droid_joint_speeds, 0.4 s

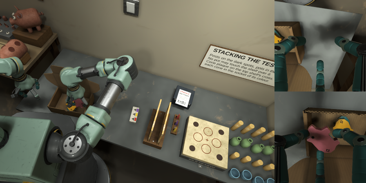R joints 98 26 -110 124 111 -86 66, 379 -86 113, 0 0 -100, 55 83 0, 56, tips 0 -37 146, 33 18 146, -29 17 146. L joints 88 44 -93 127 118 -105 49, 393 178 135, 0 0 -100, -39 92 0, 69, tips 0 43 147, 37 -21 146, -37 -21 146. Torso joints 339. Base. Camera -119 -399 1034, 55 -1 -84, 7 -100 6

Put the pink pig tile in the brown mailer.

[-0.20, -0.43, -0.05, -0.41, -0.12, 0.09, 0.16, 0.71, 0.000, 0.000, 0.000, 0.000, 0.000, 0.000, 0.000, 0.000, 0.000, 0.00, 0.00, 0.00, 0.00, 0.00, 0.00, 0.00, 0.51, 0.000, 0.000, 0.000, 0.000, 0.000, 0.000, 0.000, 0.000, 0.000, 0.000, 0.000, 0.000, 0.000]
